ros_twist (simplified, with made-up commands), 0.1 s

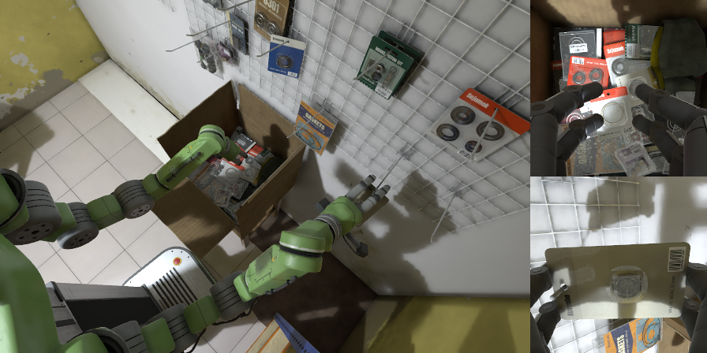R 694 -291 1261, 87 -4 -49, -49 1 -87, 105, tips 19 -64 146, 18 57 147, -18 59 146, -18 -58 146. L 646 160 883, 37 4 -93, 10 -99 0, 31, tips 18 23 146, 18 -23 147, -18 -23 147, -18 23 147. Camera 369 -281 1913, 27 26 -93, 75 -66 3

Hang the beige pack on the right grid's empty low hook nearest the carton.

right_twist: {linear: {x: 0.037, y: 0.005, z: -0.012}, angular: {x: -0.03, y: 0.12, z: 0.06}}
right_gripper: {position: 0.088}
right_thumb: {thumb_x: 0.000, thumb_y: 0.031, thumb_z: -0.002}
right_index: {index_x: 0.000, index_y: -0.043, index_z: 0.000}
right_middle: {middle_x: 0.000, middle_y: -0.045, middle_z: -0.003}
right_ring: {ring_x: 0.000, ring_y: 0.044, ring_z: 0.000}
left_twist: {linear: {x: 0.000, y: 0.000, z: 0.000}, angular: {x: 0.00, y: 0.00, z: 0.00}}
left_gripper: {position: 0.031}
left_thumb: {thumb_x: 0.000, thumb_y: 0.000, thumb_z: 0.000}
left_index: {index_x: 0.000, index_y: 0.000, index_z: 0.000}
left_middle: {middle_x: 0.000, middle_y: 0.000, middle_z: 0.000}
left_ring: {ring_x: 0.000, ring_y: 0.000, ring_z: 0.000}
